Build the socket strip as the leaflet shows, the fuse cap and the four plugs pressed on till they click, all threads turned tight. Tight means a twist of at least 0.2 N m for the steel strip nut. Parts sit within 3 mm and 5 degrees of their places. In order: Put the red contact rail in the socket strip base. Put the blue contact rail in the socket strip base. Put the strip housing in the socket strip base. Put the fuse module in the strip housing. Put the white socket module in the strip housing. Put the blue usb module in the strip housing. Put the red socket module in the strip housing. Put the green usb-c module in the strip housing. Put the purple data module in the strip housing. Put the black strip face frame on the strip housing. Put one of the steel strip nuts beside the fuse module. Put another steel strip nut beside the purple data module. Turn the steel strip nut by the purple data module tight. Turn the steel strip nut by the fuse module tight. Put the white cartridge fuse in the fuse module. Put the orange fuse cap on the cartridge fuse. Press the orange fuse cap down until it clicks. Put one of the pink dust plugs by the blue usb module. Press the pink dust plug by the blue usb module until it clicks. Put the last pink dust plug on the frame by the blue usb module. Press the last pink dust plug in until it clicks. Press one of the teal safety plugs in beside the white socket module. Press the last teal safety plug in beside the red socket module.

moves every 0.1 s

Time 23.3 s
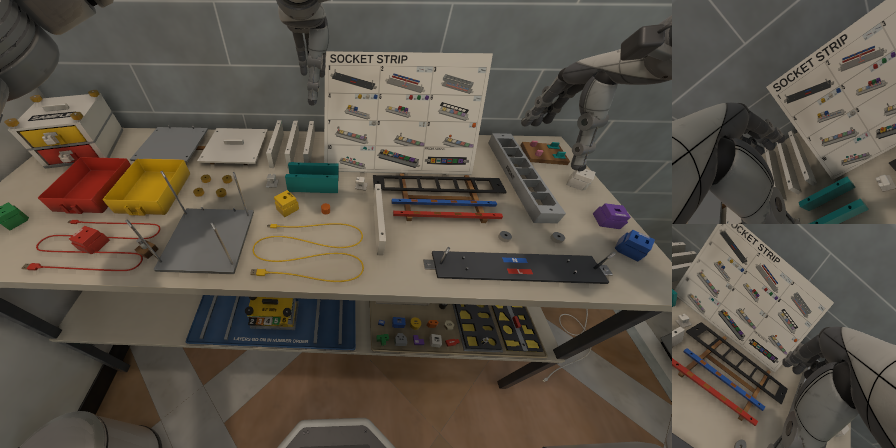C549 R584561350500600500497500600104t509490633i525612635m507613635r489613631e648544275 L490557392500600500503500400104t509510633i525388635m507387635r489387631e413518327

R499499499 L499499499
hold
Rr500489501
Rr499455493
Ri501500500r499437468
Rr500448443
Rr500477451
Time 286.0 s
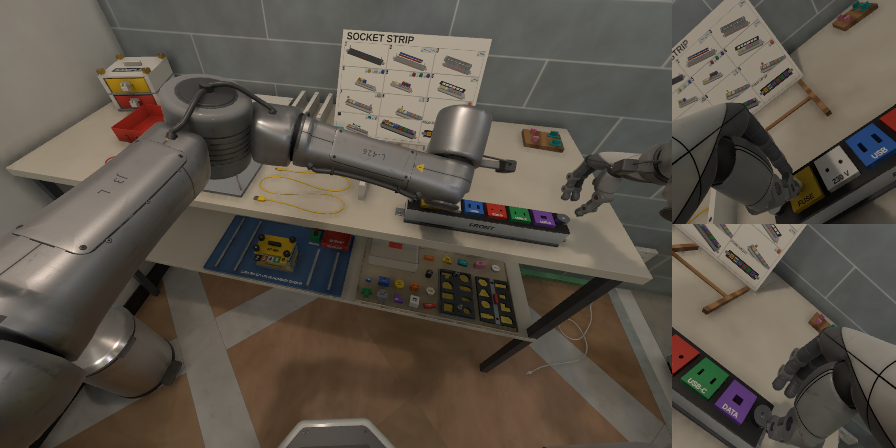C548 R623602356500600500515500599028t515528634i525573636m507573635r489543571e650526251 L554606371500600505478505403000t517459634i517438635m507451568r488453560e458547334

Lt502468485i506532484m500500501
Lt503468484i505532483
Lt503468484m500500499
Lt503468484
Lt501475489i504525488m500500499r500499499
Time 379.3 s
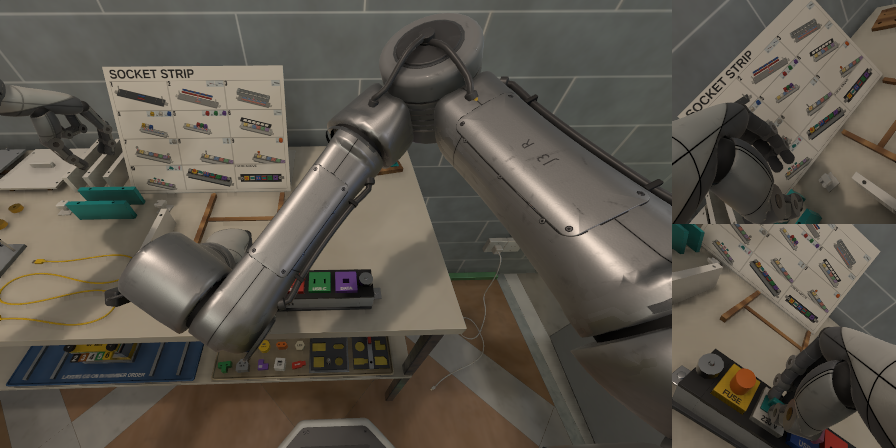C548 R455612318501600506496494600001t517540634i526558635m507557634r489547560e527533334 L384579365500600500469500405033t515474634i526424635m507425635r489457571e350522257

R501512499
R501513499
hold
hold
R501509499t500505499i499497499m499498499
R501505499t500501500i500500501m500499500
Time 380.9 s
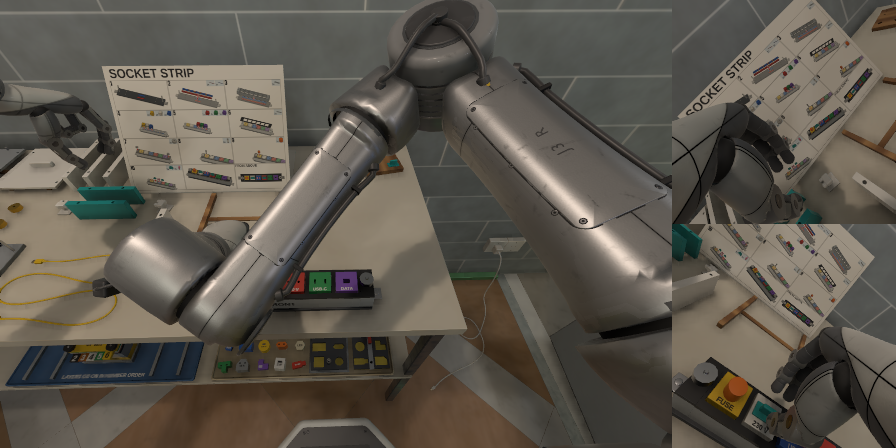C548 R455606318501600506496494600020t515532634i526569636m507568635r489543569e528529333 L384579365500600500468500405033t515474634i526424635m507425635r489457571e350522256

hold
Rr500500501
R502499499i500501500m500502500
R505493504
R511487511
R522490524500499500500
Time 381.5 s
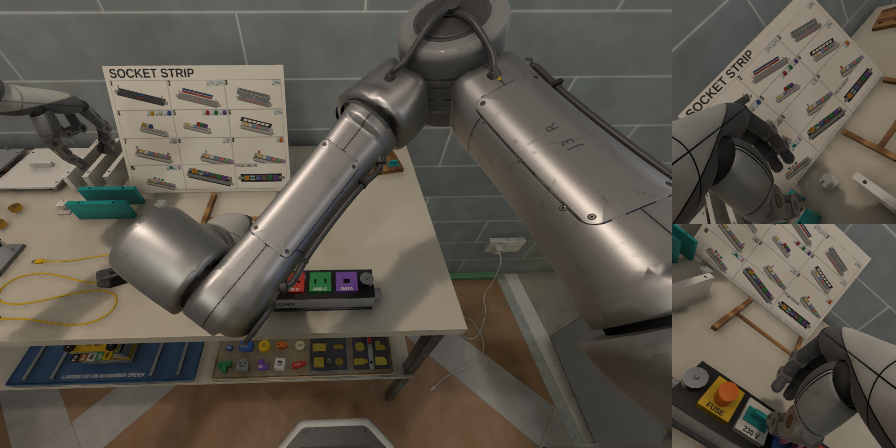C548 R458603320501600506496494600022t516532634i526569636m507570635r489543571e532527334 L384579365500600500468500405033t515474634i526424635m507425635r489457571e351522256

R532496535500498500500
R537499541499498500500
R537499542499498500500e554498505
R536499541500498501500e552497501
R535499540500498501500
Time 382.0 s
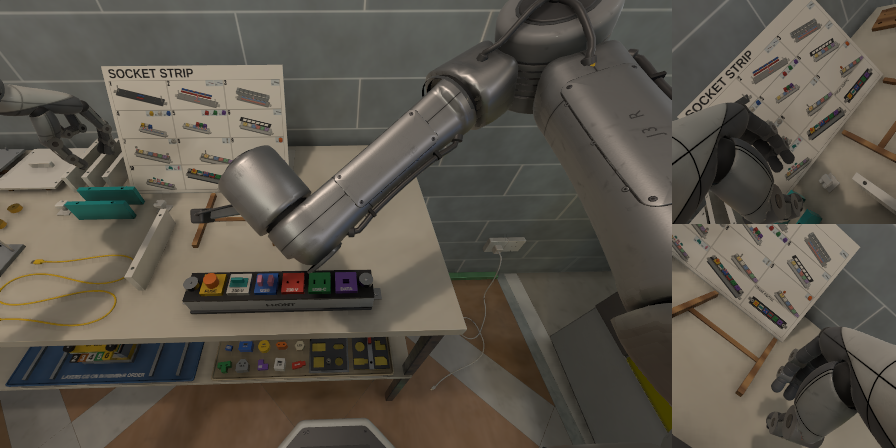C548 R476602342501600504492496600022t516532634i526569636m507570635r489543571e560525337 L384579364500600500468500405033t515474634i526424635m507425635r489457571e350522256

R536499540500498500500
R536499541500498500500
R537499541500498500500e541500492
R537499541500498500500e537500491
R536499541499498500500e535500490
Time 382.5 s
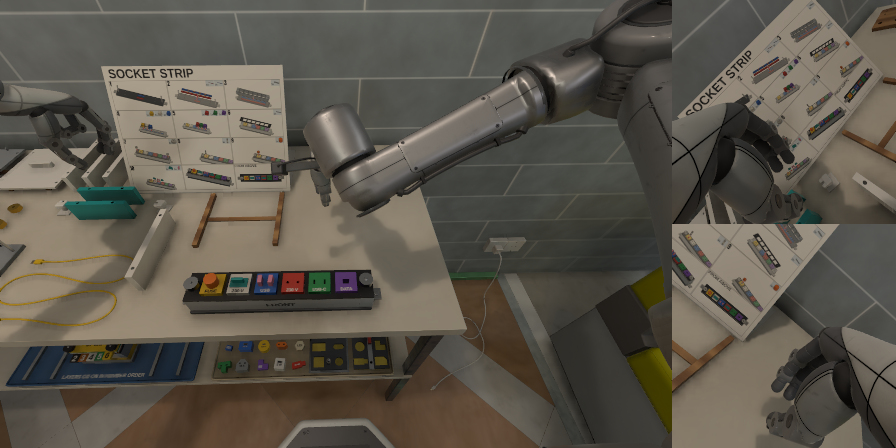C548 R493603363501600503488497599022t516532634i526569636m507570635r489543571e584526333 L384579364500600500468500405033t515474634i526424635m507425635r489457571e350522256

R536499541499498501500e530502490
R536499541500498501500e527502490
R536499541501498500500
R536499541500498500500
R536498541
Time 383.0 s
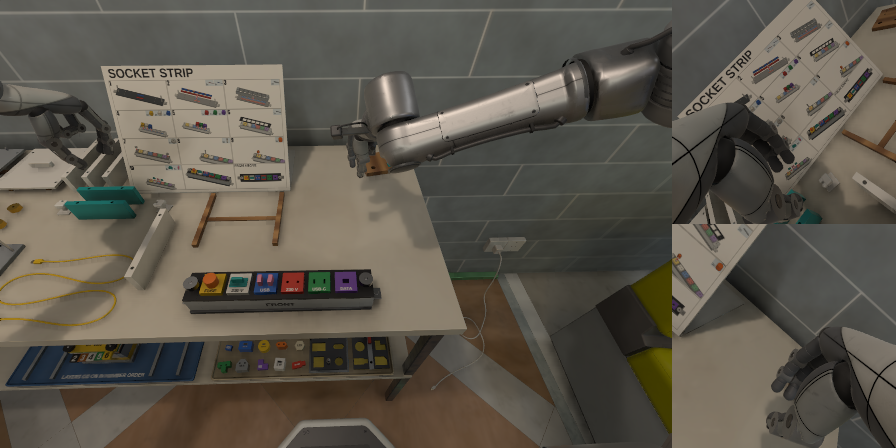C548 R514602389500600501483499599022t516532634i526569636m507570635r489543571e598526328 L384579364500600500469500405033t515474634i526424635m507425635r489457571e350522256

R536498540500498500500
R536499540e506501497
R536499541500498500500e502501499
R536499540e500505501
R532505535501499501500e497509504
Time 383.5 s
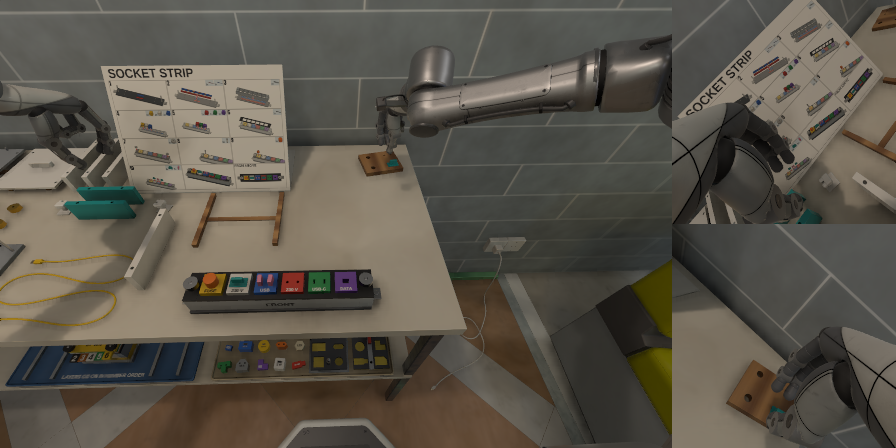C548 R534602412500600500480500598022t516532634i526569636m507570635r489543571e602527326 L384579364500600500469500405033t515474634i526424635m507425635r489457571e350522256

R526511528501499500500
R514516515500499500500
R504518504
R500512499501500500500
hold
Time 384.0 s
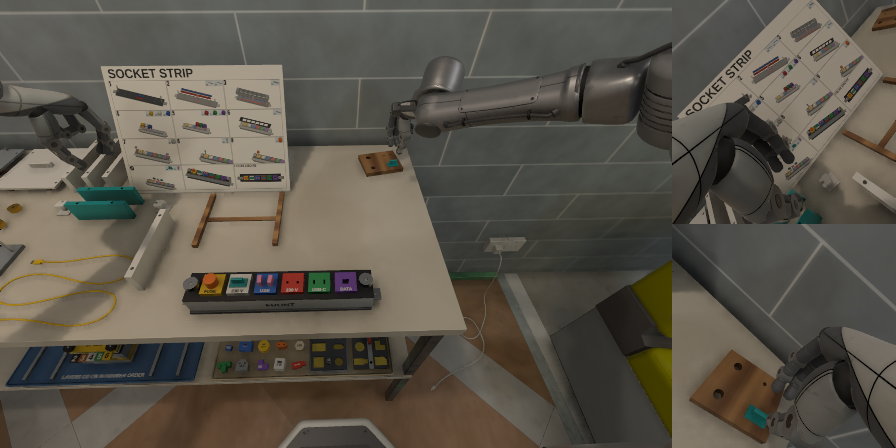C549 R541610420500600500478500598022t516532634i526569636m507570635r489543571e600533328 L384579364500600500469500405033t515474634i526424635m507425635r489457571e350522255

hold
hold
R501507499
R501515499
R501519499
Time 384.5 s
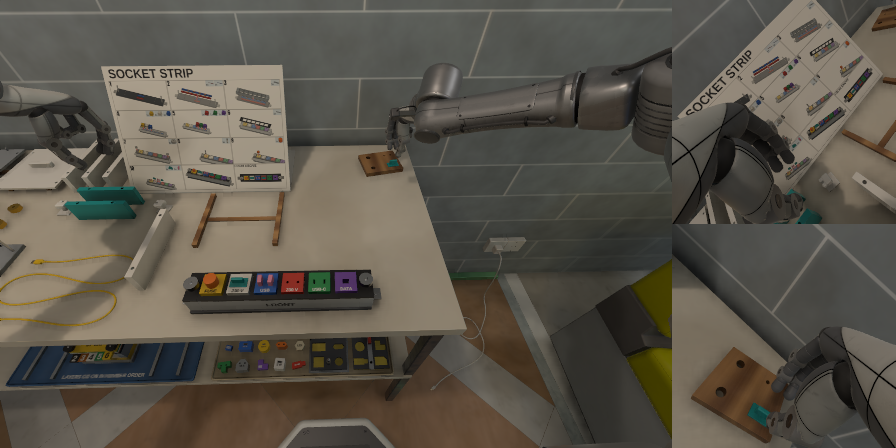C548 R541614420500600500478500598022t516532634i526569636m507570635r489543571e600535328 L384579364500600500469500405033t515474634i526424635m507425635r489457571e350522256

R501518499
R500517498e494510504
R500513498
R501506498
hold
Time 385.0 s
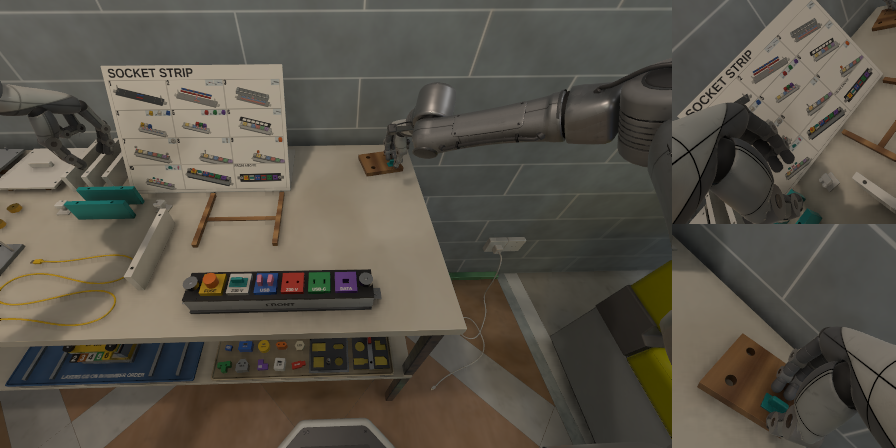C549 R541621420500600500478500598022t516532634i526569636m507570635r489543571e600539329 L384579364500600500468500405033t515474634i526424635m507425635r489457571e350522255

hold
R501500499
Rt500501500i500498500m500498500
Rt501504500i500495500m500495500
Ri500494500
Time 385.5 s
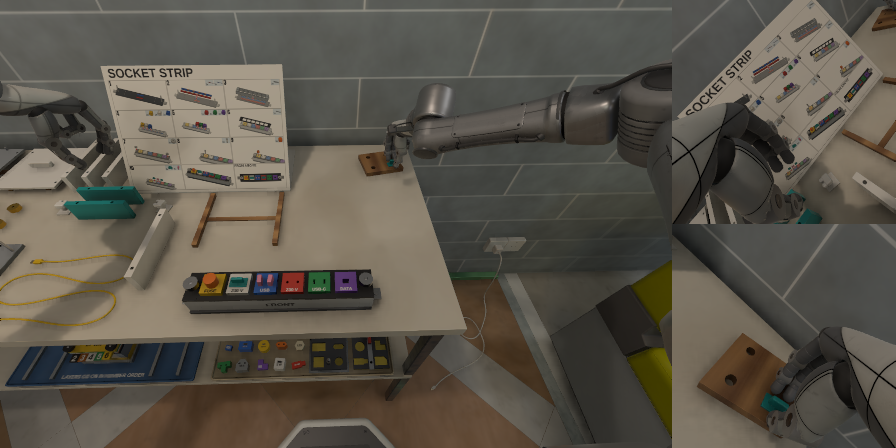C549 R541622420500600500478500598016t516534634i526566636m507567635r489543571e600540329 L384579364500600500469500405033t515474634i526424635m507425635r489457571e350522256

Ri500494500m500495500
Rt500503501i500494500m500495500
Ri500494500m500495500
Rt501504500i500494500m500495500
Rt501506500i500495500m500495500
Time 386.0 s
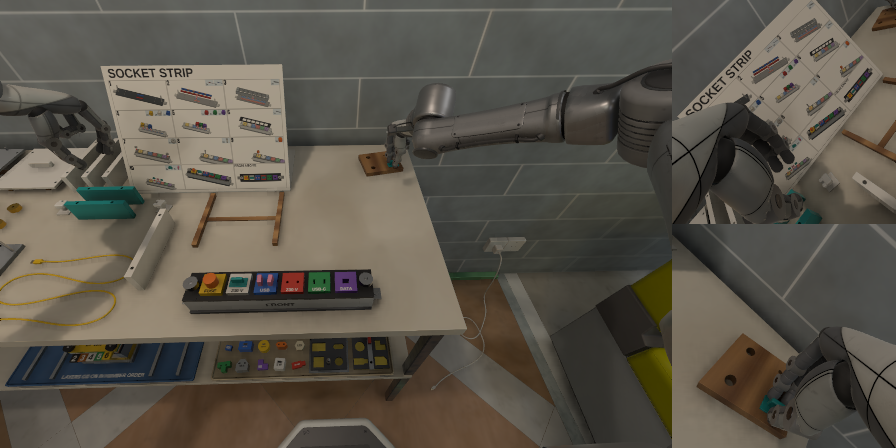C549 R541621420500600500478500598005t516538635i526558636m507560636r489543571e599540329 L384579364500600500468500405033t515474634i526424635m507425635r489457571e350522256

R501498499t500502499i499498499m500499499
R501497499t501507498i499497498m499497498r500500499
R501494499t501511496i498495498m499495497r500500497
R501490499t501511496
R501486498t501511497i498494498r500500497
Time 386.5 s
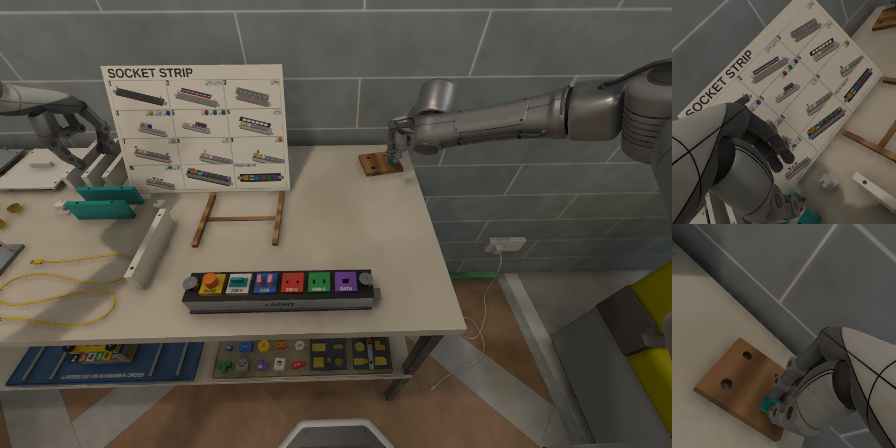C549 R541618420500600500478500598002t517540634i526557636m507559635r489543568e600538329 L384579364500600500468500405033t515474634i526424635m507425635r489457571e350522255

R501484498t501510497r500500497
R500484499t500510497r500500497
R500490499t500510497r500501497
R501496499t500510497r500501497
Rt500510497r500501497
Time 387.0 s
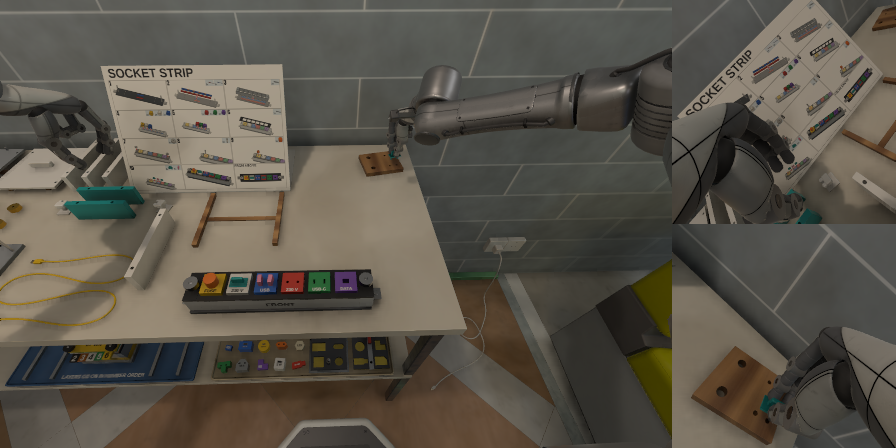C549 R541613420500600500478500598002t517540634i525557636m507559635r489544563e600535328 L384579364500600500469500405033t515474634i526424635m507425635r489457571e350522256

Rt500510497r500501497
R501498499t500510497
R501491499t500510497r500501499
R501482499t500510497r500502499
R501474498t500510497
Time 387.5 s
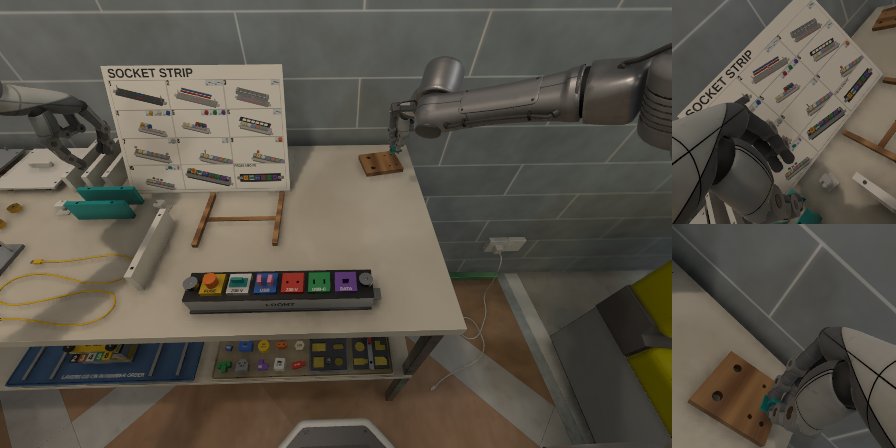C549 R541608420500600500478500598002t517540634i525557636m507559635r489547560e601533328 L384579364500600500468500405033t515474634i526424635m507425635r489457571e350522255

R501469498t499510497e497480498
R500472498t499510497e496483499
R500480499t499510497
R501491499t499510497
Rt499510497
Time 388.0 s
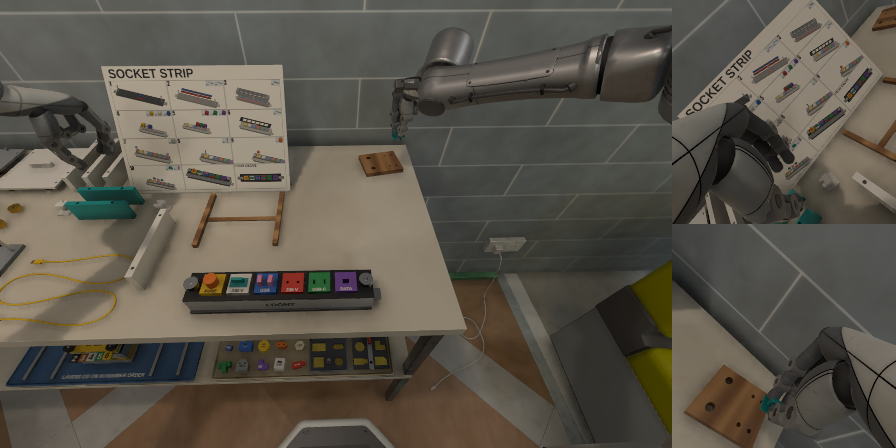C548 R540598420500600500478500598002t517540634i525557636m507558635r489547560e601526326 L384579364500600500469500405033t515474634i526424635m507425635r489457571e350522256

R502499499t499510497
Rt499510497
Rt499510497
Rt499510497
Rt498510497 B498500500
Rt498510497 B490500500
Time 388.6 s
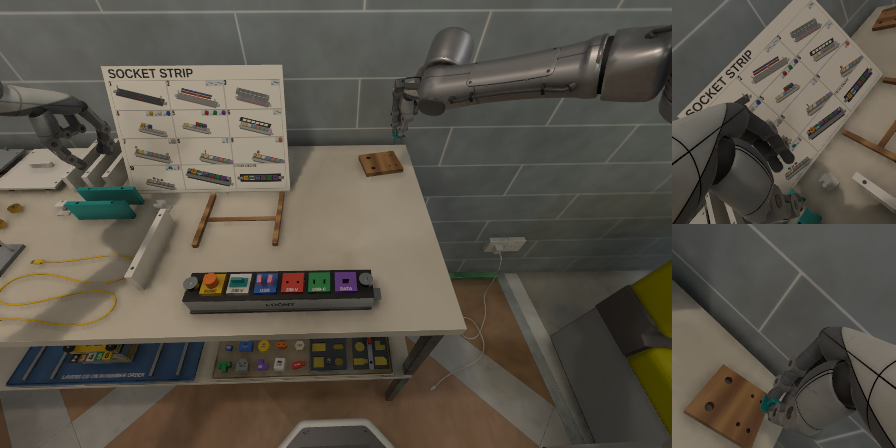C549 R541598420500600500478500598002t517540634i525557636m507558635r489547560e601526326 L384579364500600500468500405033t515474634i526424635m507425635r489457571e350522255

Rt498510497 B479500500
Rt498510497 B468500500
Rt498510497i499494498 B459499500
Rt498510497 B451499500
Rt498510497 B444499499
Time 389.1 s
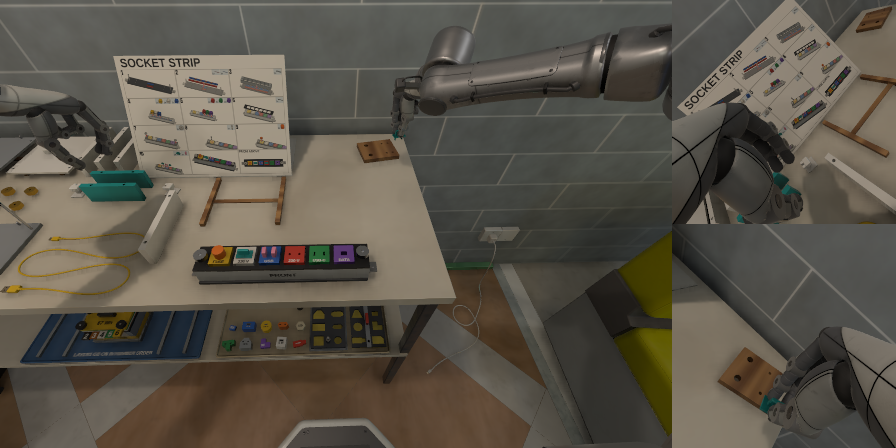C549 R541598419500600500478500598002t517540634i526557636m507558635r489547560e601525325 L384579364500600500469500405033t515474634i526424635m507425635r489457571e350522255

Rt498510497m500497499 B439500499
Rt498510497 B436500500
Rt497510497 B435499500
R500499499t497510497 B435499500
Rt497510497 B437499500
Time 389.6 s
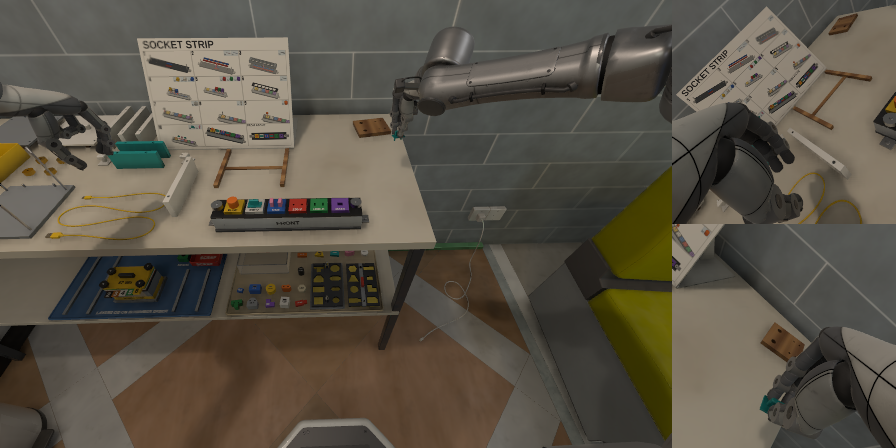C548 R541598420500600500478500598002t517540634i526557636m507559635r489547560e601526326 L384579364500600500468500405033t515474634i526424635m507425635r489457571e350522256

Rt497510497 B440499499
Rt497510497 B446500499
Rt497510497 B454500500
Rt497510497 B463500500
Rt497510497 B472500500
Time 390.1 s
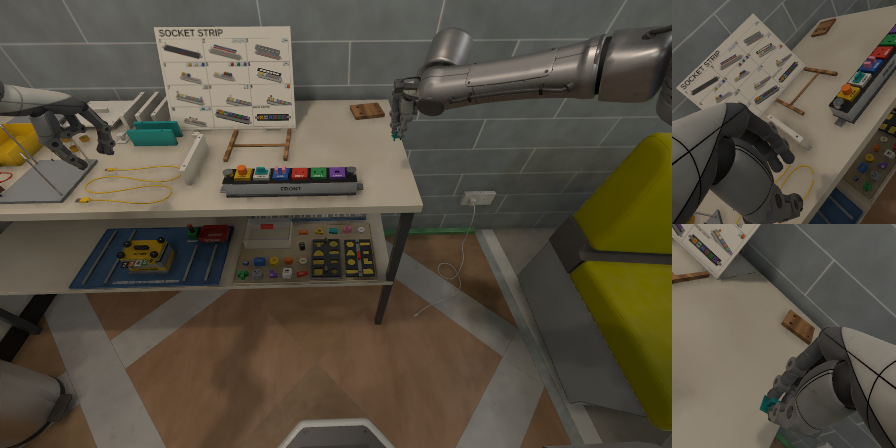C548 R540598420500600500478500598002t517540635i526557636m507559635r489547560e600526328 L383579365500600500469500405033t515474634i526424635m507425635r489457571e350522257

Rt497510497 B482500500
Rt497510497
Rt497510497
Rt497510497
Rt497510497
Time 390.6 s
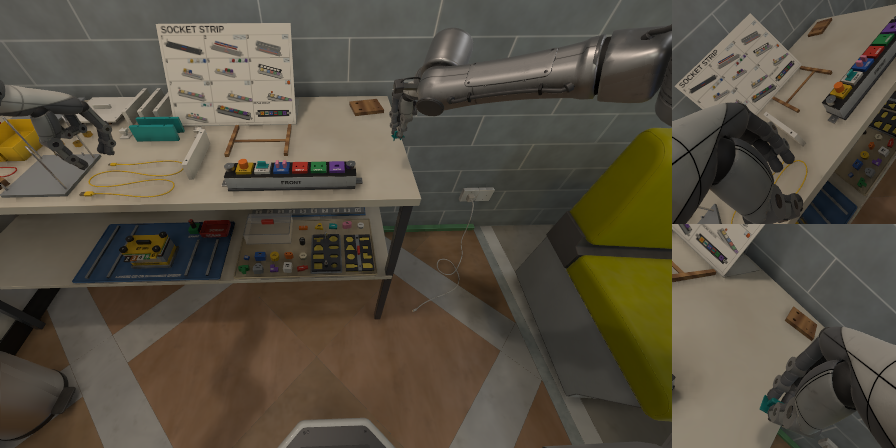C549 R540599420500600500478500598002t517540635i526557636m507559635r489547560e600526326 L384580365500600500468500405033t515474634i526424635m507425635r489457571e350522256

Rt497510497
Rt496510497
Rt496510497
Rt496510496
Rt496510496
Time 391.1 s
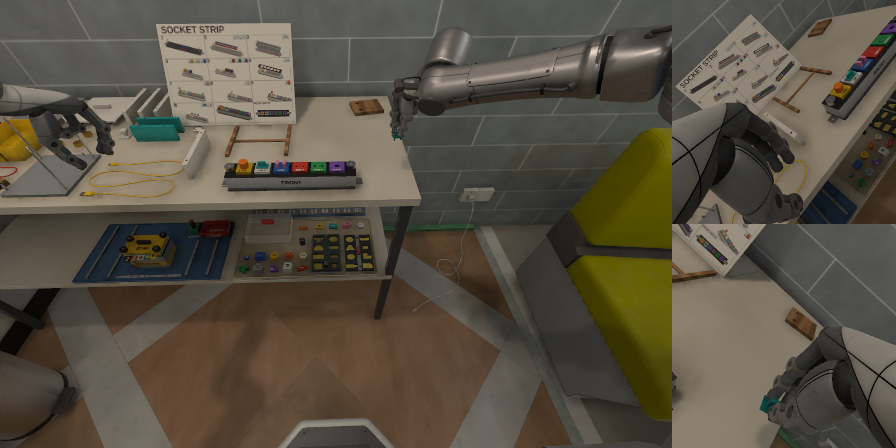C548 R540598420500600500478500598002t517540635i526557636m507559635r489547560e601526326 L384579364500600500468500405033t515474634i526424635m507425635r489457571e350522256

Rt496510497
R499499498t496510497
R491498496500501500500t496510497
R481499494501502500500t496510497
R467499491501503500500t496510497
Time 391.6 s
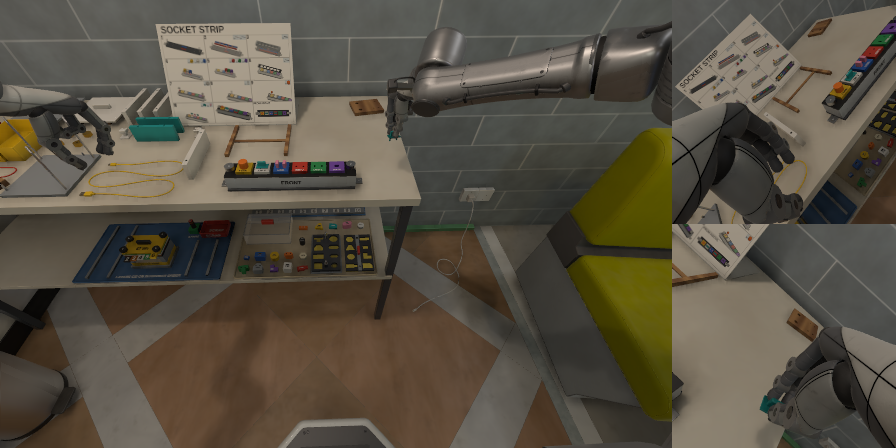C548 R536598419500600501480499598002t517540634i526557636m507559635r489547560e599526327 L384579364500600500469500405033t515474634i526424635m507425635r489457571e350522256

R456500488501504500500t496510497
R452499487501505500500t496510497e469500513
R451499487501505500500t496510497e466499512
R451499486501505500500t496510497e464502512
R451500486501505500500t496510497e462503511
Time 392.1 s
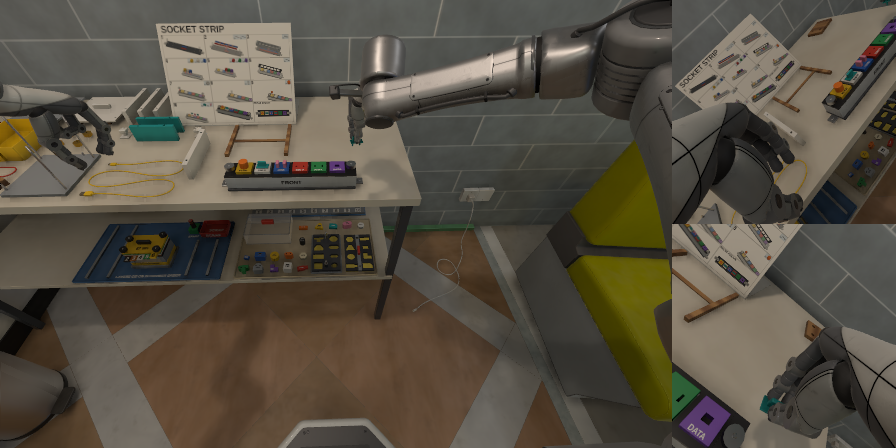C549 R510598412500600502489498599002t517540635i526557636m507559635r489547560e583526333 L384579364500600500469500405033t515474634i526424635m507425635r489457571e350522256

R451499487502505500500t496510497e460504510
R452499487502505500500t496510497e459504508
R451499487501505501500t496510497e456502506
R453500488501505501500t496510497
R463508490501504500500t496510497
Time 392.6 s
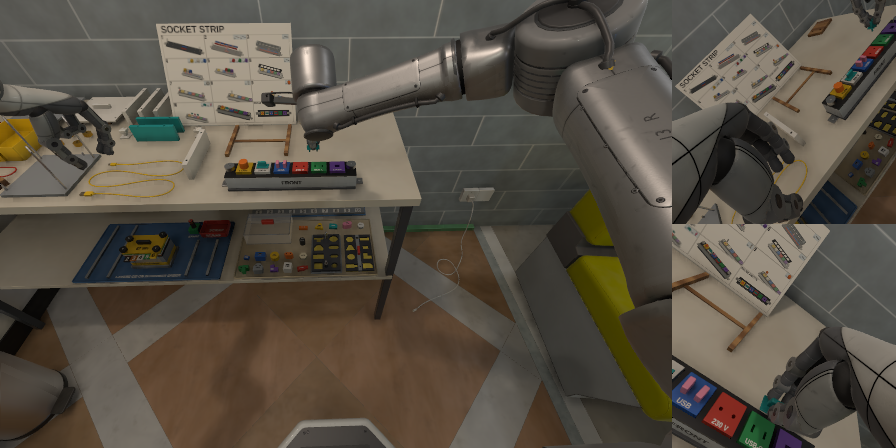C548 R483599406500600504499496600002t517540635i526557636m507559635r489547560e561527337 L384579364500600500469500405033t515474634i526424635m507425635r489457571e350522256

R476516492501503500500t496510497
R489519496t496510497
R498517498t496510497
R502510499t496510497
Rt496510497
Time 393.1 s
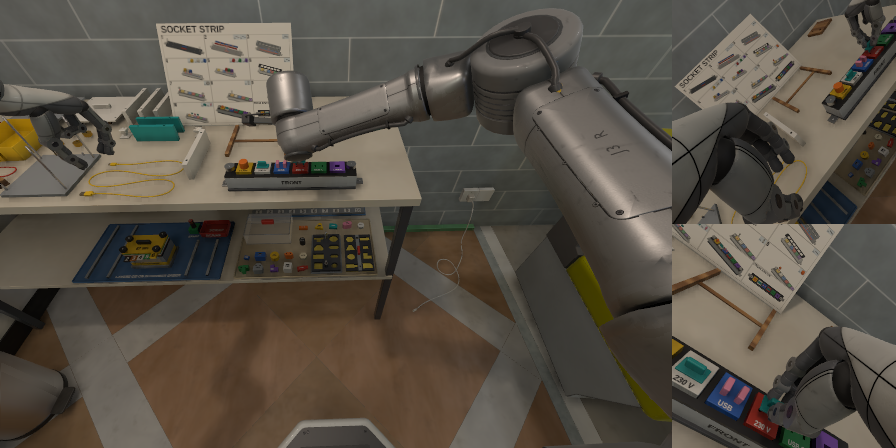C549 R476607404500600505501495600002t517540635i526557636m507559635r489547560e554533338 L384579364500600500468500405033t515474634i526424635m507425635r489457571e350522256

Rt496510497
Rt496510497
Rt496510497
R501500499500502498500t496510497
R501501498499504497500t496510497
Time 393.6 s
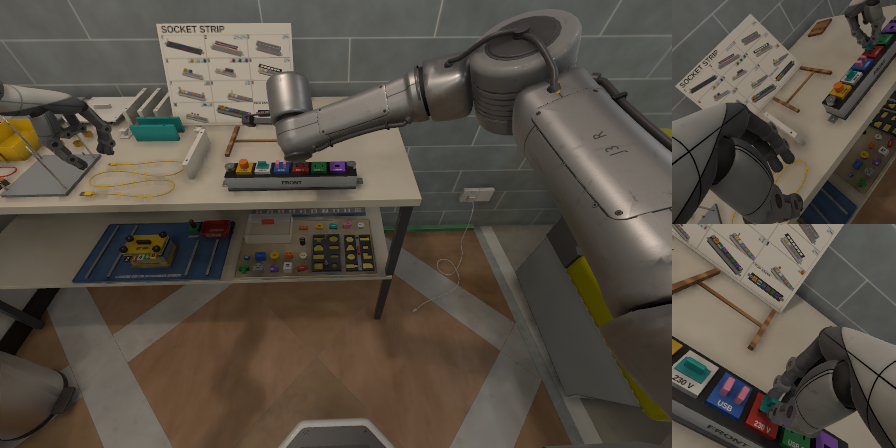C549 R476607404502600505502495600002t517540635i526557636m507559635r489547560e553533338 L384579364500600500469500405033t515474634i526424635m507425635r489457571e350522256

Rt496510497
R501498499500501499500t496510497
R502498499t496510497
Rt496510497i499495498
Rt496510497
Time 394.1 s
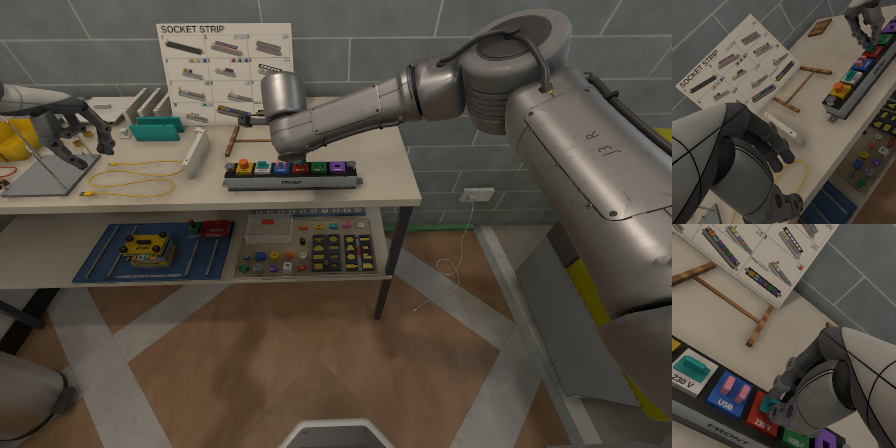C549 R476608404504600504505496600002t517540635i526557636m507559635r489547560e552533338 L384579364500600500469500405033t515474634i526424635m507425635r489457571e350522256

Rt496510496
R501500499t496510496
R501502500500501499500t496509496
R501504500t496510497
R500504499t496510497
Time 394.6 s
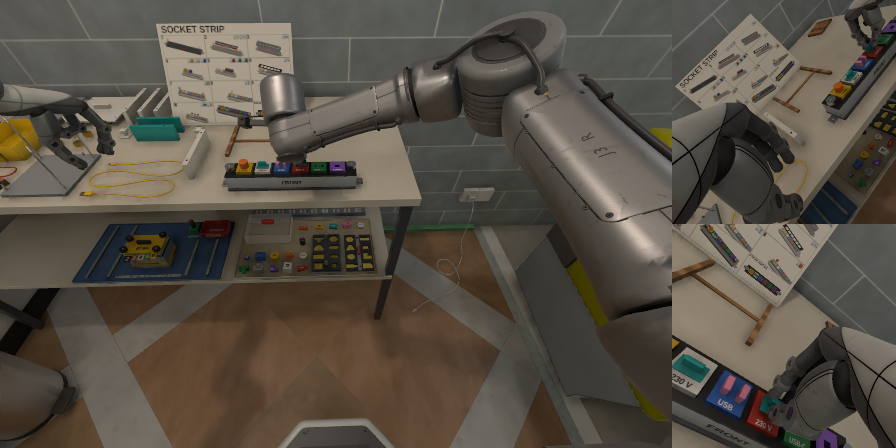C549 R476609404505600504506496600002t517540634i526557636m507559635r489547560e551534338 L384579364500600500469500405033t515474634i526424635m507425635r489457571e350522256

R500503498t496510497
R501503498t496510497
Rt496510497
Rt496510497
R501502499t496510497
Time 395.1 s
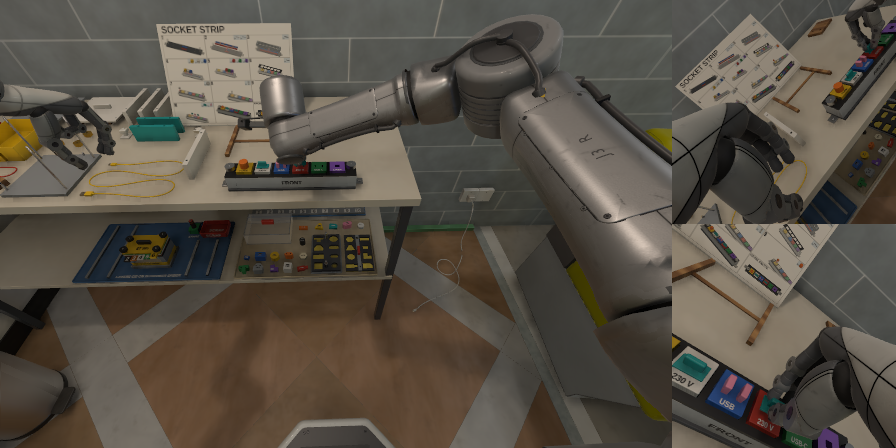C548 R476609405505600504506495600002t517540634i526557636m507559635r489547560e550535338 L384579364500600500469500405033t515474634i526424635m507425635r489457571e350522256

R501504499t496510497
R501507499t496510497e495503500
R501510498t496510497
R501511499t496510497
R501513499t496510497
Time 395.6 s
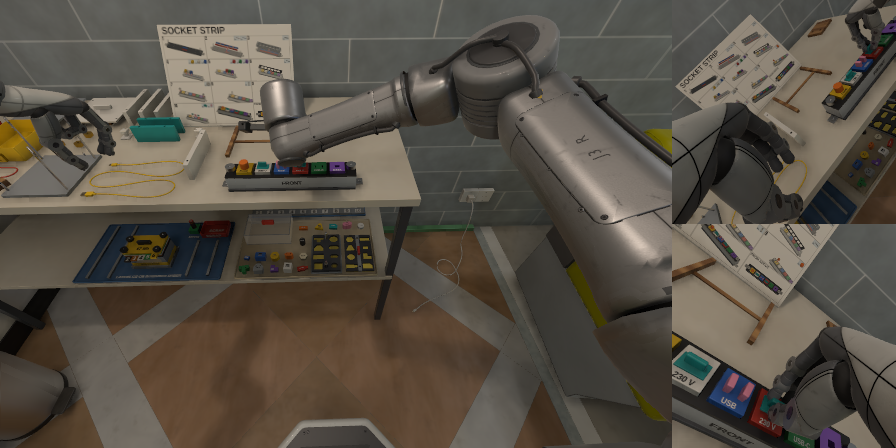C548 R476610405505600505506495600002t517540634i526557636m507559635r489547560e550535339 L384579365500600500469500405033t515474634i526424635m507425635r489457571e350522257

R502516499t501511497i498495498m499496498
R502517499
hold
hold
R501509499t501508498i499496499m500497499
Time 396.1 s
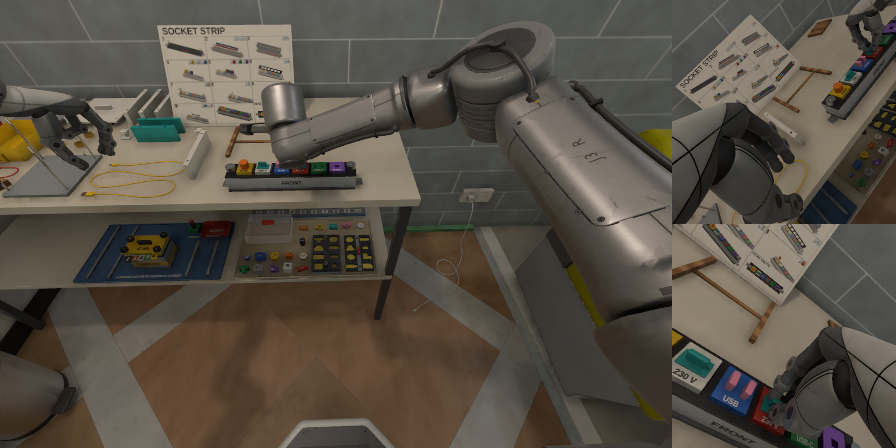C548 R475612405505600505506495600002t517540634i525557635m506559635r489547560e549536339 L384579365500600500469500405033t515474634i526424635m507425635r489457571e350522257

R501506499t500503500i500499500m500499500
R501503499t500499500i500501500m500501500
R502501498
R502500498t500499500i500502500m500501500
Rt500499500m500501500
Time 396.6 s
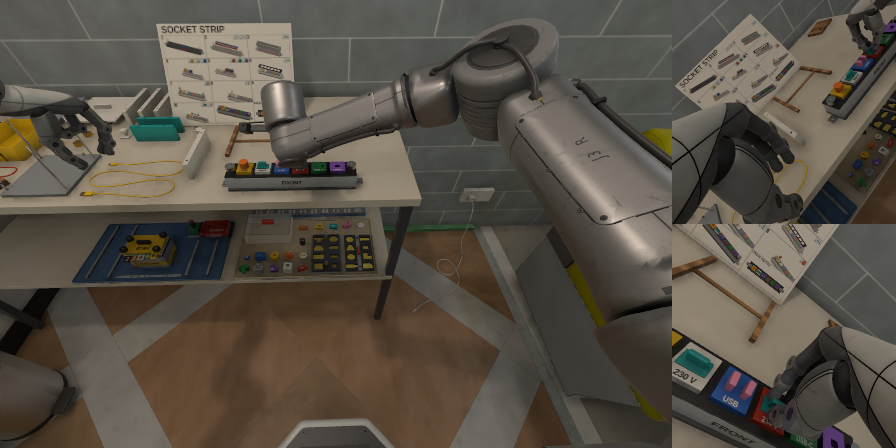C548 R476611404505600504506496600005t516538635i525558636m506560635r489547560e550535338 L384579364500600500468500405033t515474634i526424635m507425635r489457571e350522256

R501495498t500497500i500504500m500504500
R501490499t499493500i500510500m500508500r500498503
R501487499i500511500r500497507
R501488498t500497500i500507500r500497507
R501492499i500502500r500499506
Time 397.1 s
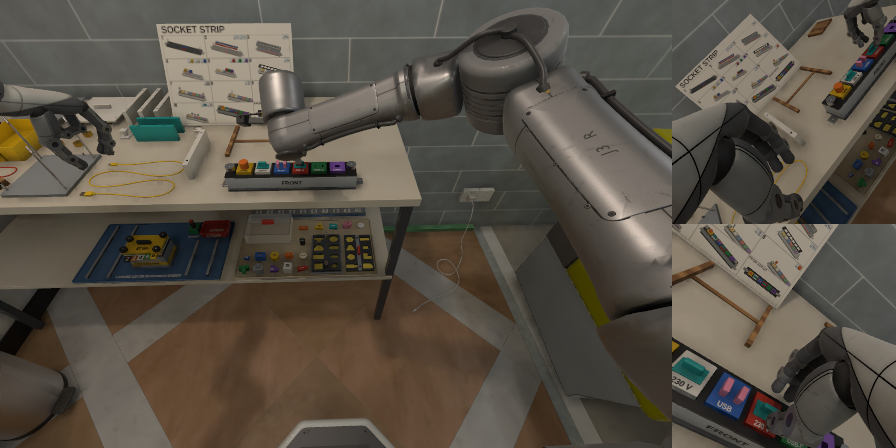C548 R476607404505600504506496600020t515532635i525569635m506568635r489544567e551533338 L384579364500600500468500405033t515474634i526424635m507425635r489457571e350522256

Rr500500504
R501499499r500500503
Rm500501500
R501498498t500499500i500501500m500502500
R501490498t499496500i500505500m500506501r500500501
R503481499t499492500i500508500m500508501e499488498
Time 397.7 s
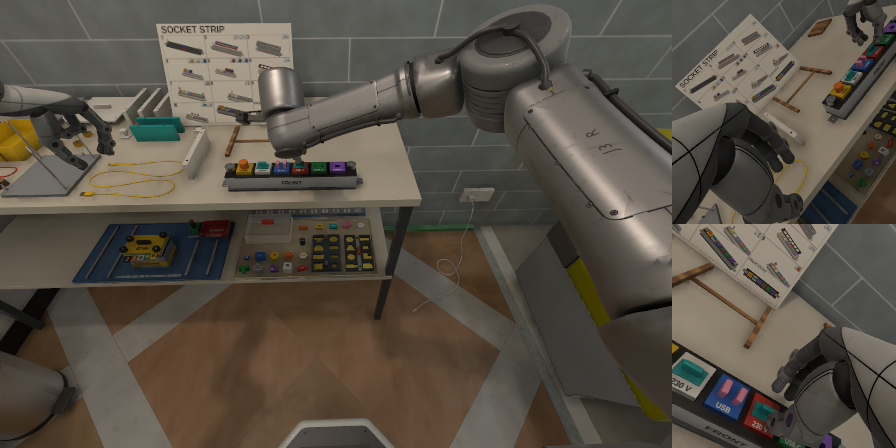C549 R476605404505600504506496600024t515531635i525570635m506571635r489544571e551532337 L384579364500600500468500405033t515474634i526424635m507425635r489457571e350522256

R513474499t498490500i500510500m500510500
R524469500t498489500i500511500m500511500
R533470500t498489500i500511500m500511500
R538472500t498489499i500511500m500511500
R538474500t498490499i500510500m500510500e529481493
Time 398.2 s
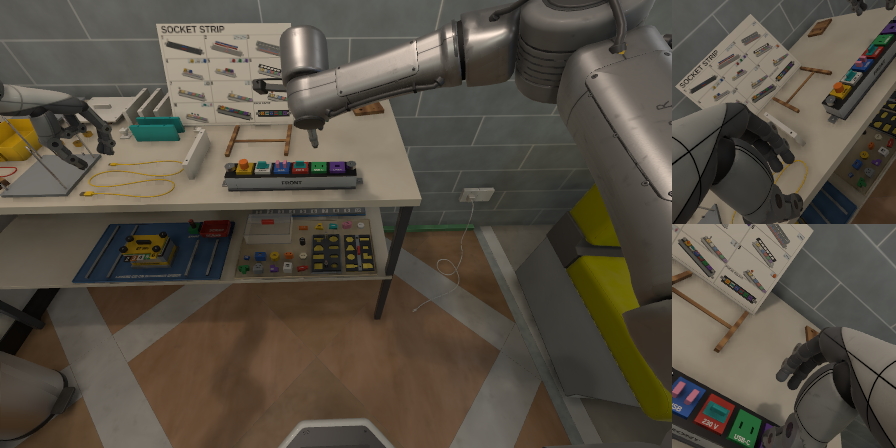C549 R489590405505600505506495600057t513514634i525588636m507588636r489544571e564521335 L384579364500600500468500405033t515474634i526424635m507425635r489457571e350522256

R534476500i500506500
R526480499
R517487499t500499500
R509494500
hold
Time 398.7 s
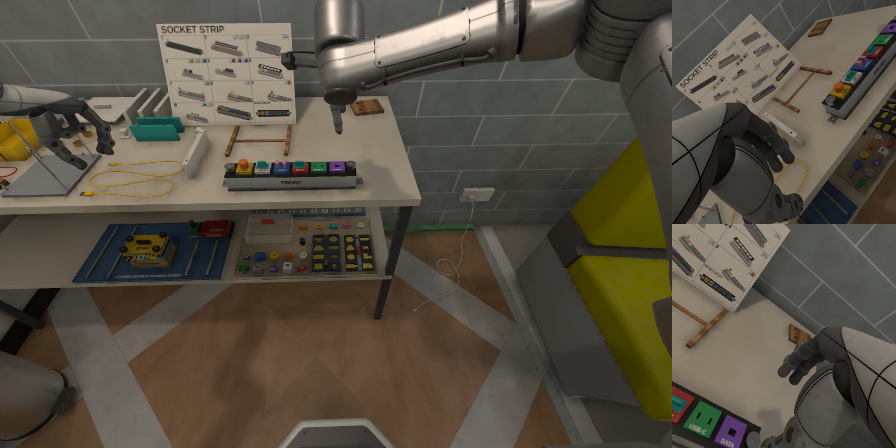C548 R500581405505600504506495600070t512508634i525593636m507594636r489544571e574515332 L384579364500600500469500405033t515474634i526424635m507425635r489457571e350522256

hold
hold
hold
hold
hold
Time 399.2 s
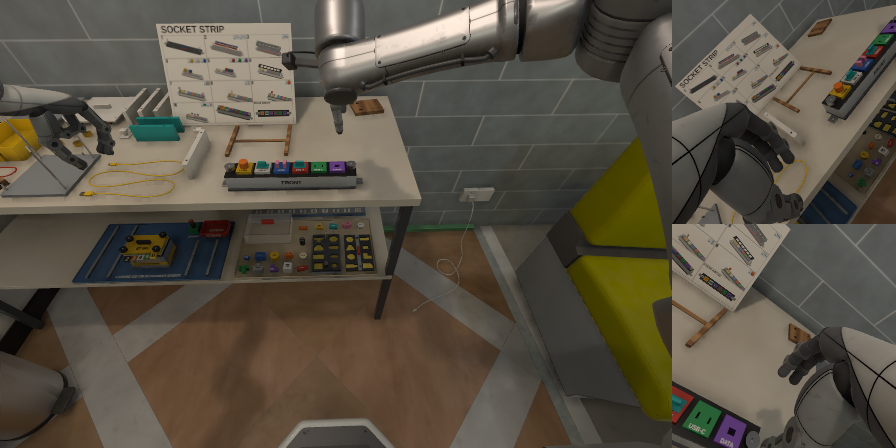C548 R501581405505600504506496600070t512508634i525593636m507594636r489544571e574515332 L384579364500600500468500405033t515474634i526424635m507425635r489457571e350522256

hold
hold
hold
